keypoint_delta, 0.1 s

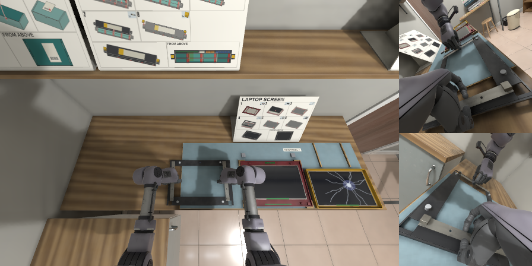R 146 902 127, 2 100 -5, -98 3 19, 7, tips 16 29 108, 22 58 109, 5 44 70, -11 40 62, -27 38 56. L -148 902 128, -2 100 -5, -97 -3 -24, 7, tips 16 -29 108, 22 -58 110, 5 -44 70, -11 -40 62, -27 -38 56. Base. Head 0 64. Camera 917, 0 90 43, 100 0 0

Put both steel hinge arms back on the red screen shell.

R500484500493501501507500499t500505498i500496498m500500498r500500498l500500499 L500484500507501502493500499t500495498i500505498m500500498r500500498l500500499 B500500500
